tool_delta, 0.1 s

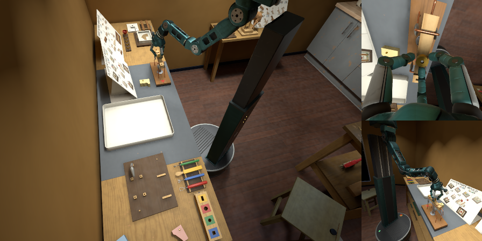R -112 867 1213, 1 100 1, 100 -1 -5, 35, tips 0 -26 152, 23 13 152, -23 13 152. Base. Camera 1863, 5 82 57, 100 -6 0

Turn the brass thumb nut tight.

R501499499498501447499t500501500i500500500m500500500 B500500500
